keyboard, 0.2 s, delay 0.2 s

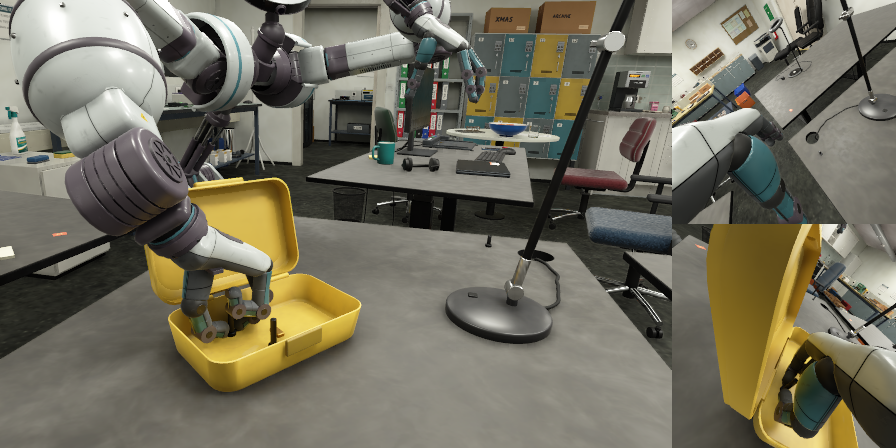R -126 314 513, 0 100 0, 74 0 67, 0, tips 24 43 134, 27 71 135, 9 55 82. L 236 0 1027, 0 100 0, -91 0 42, 119, tips 22 14 152, 30 -130 154, 6 -130 154. Camera 321, 1 29 96, 100 -3 0

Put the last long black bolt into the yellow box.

R> z9 thumb 0 -4 0 index -1 5 0 middle 0 -1 6
